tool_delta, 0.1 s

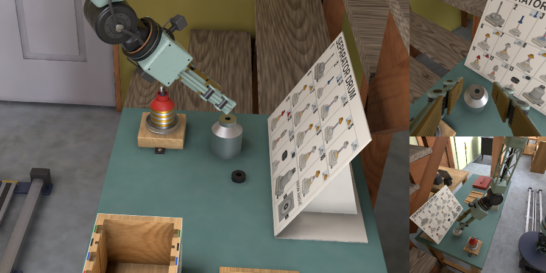R 54 808 1245, 64 71 30, 44 -1 -90, 66. Camera 971, 2 60 80, 100 -3 0

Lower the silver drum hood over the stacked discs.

R497502510501501500500
